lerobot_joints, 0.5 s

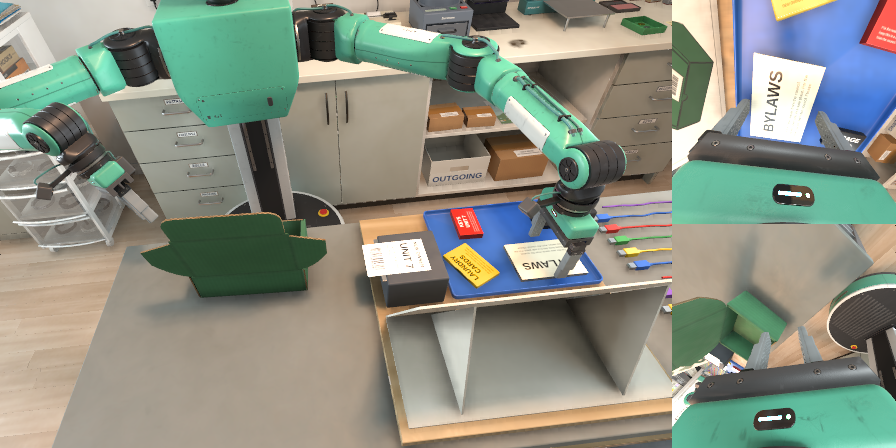R joints 83 62 -74 121 -85 73 -70, 524 -204 129, 19 42 -89, -73 -54 -41, 41. L joints 91 47 -95 44 93 -87 -98, 731 567 46, 1 0 -100, -100 9 -1, 98. Torso joints 509. Base. Camera 1164 92 659, -70 9 -71, 18 98 -5
{"right_j1.pos": 83.3, "right_j2.pos": 61.7, "right_j3.pos": -74.2, "right_j4.pos": 121.0, "right_j5.pos": -84.8, "right_j6.pos": 72.8, "right_j7.pos": -70.3, "right_grip.pos": 37, "left_j1.pos": 90.8, "left_j2.pos": 46.9, "left_j3.pos": -94.6, "left_j4.pos": 44.1, "left_j5.pos": 93.5, "left_j6.pos": -87.1, "left_j7.pos": -98.0, "left_grip.pos": 89, "t1.pos": 509.1, "forward.pos": 0.0, "left.pos": 0.0, "turn_left.pos": 0.0}

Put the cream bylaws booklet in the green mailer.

{"right_j1.pos": 83.4, "right_j2.pos": 61.7, "right_j3.pos": -74.2, "right_j4.pos": 120.9, "right_j5.pos": -84.7, "right_j6.pos": 72.9, "right_j7.pos": -70.3, "right_grip.pos": 37, "left_j1.pos": 89.8, "left_j2.pos": 46.7, "left_j3.pos": -95.7, "left_j4.pos": 43.8, "left_j5.pos": 94.4, "left_j6.pos": -85.2, "left_j7.pos": -98.1, "left_grip.pos": 89, "t1.pos": 508.2, "forward.pos": -0.1, "left.pos": 0.1, "turn_left.pos": 0.0}
